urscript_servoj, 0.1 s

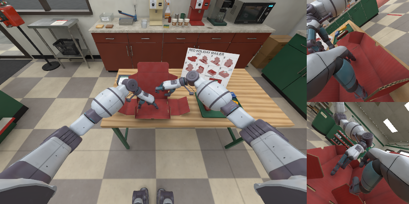R joints 53 35 -47 82 109 -61 -83, 694 -59 105, 15 46 -88, -11 89 45, 26, tips 30 27 133, 24 92 135, 8 54 93. L joints 48 28 -46 90 72 -74 -54, 624 41 17, 0 1 -100, 1 100 1, 85, tips 20 12 151, 22 -131 152, 9 -55 93. Torso joints 542. Base. Head 0 52. Camera 132 1 714, 62 0 -79, 0 -100 0
servoj([0.9191, 0.6125, -0.8151, 1.4326, 1.9110, -1.0595, -1.4536]) # right
rq_move(199) # right
set_thumb([0.030, 0.027, 0.133]) # right
set_index([0.024, 0.092, 0.135]) # right
set_middle([0.008, 0.054, 0.093]) # right
servoj([0.8297, 0.4942, -0.8012, 1.5681, 1.2581, -1.2891, -0.9370]) # left
rq_move(74) # left
set_thumb([0.020, 0.012, 0.151]) # left
set_index([0.022, -0.131, 0.152]) # left
set_middle([0.009, -0.055, 0.093]) # left
set_torso([0.542])
set_base([0.000, 0.000, 0.0000])
set_head([0.0015, 0.9079])

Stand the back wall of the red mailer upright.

servoj([0.9130, 0.5948, -0.8002, 1.3921, 1.9410, -1.0765, -1.5012]) # right
rq_move(178) # right
set_thumb([0.025, 0.017, 0.135]) # right
set_index([0.025, 0.092, 0.135]) # right
servoj([0.8301, 0.4891, -0.8031, 1.5503, 1.2503, -1.2814, -0.9394]) # left
rq_move(105) # left
set_thumb([0.022, 0.008, 0.152]) # left
set_index([0.021, -0.120, 0.155]) # left
set_middle([0.009, -0.054, 0.093]) # left
set_torso([0.541])
